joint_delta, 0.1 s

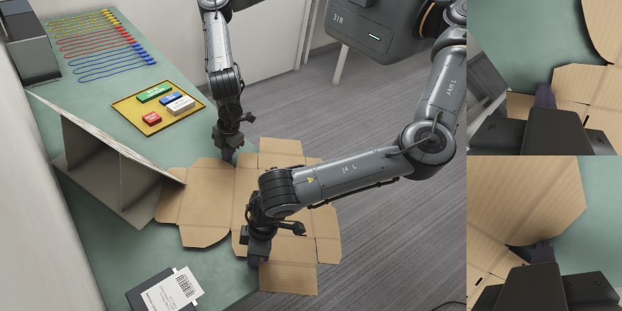R joints 76 18 -105 84 -70 -12 142, 458 -80 832, 0 -2 -100, 25 -97 1, 0. L joints 64 30 -76 58 -72 -23 72, 597 265 834, 11 2 -99, -63 -77 -8, 0. Torso joints 469. Base. Camera 891 580 1622, -41 -59 -70, -84 54 3

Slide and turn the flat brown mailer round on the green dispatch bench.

R501495498479520482493505 L499493501492493510500501 B500500500
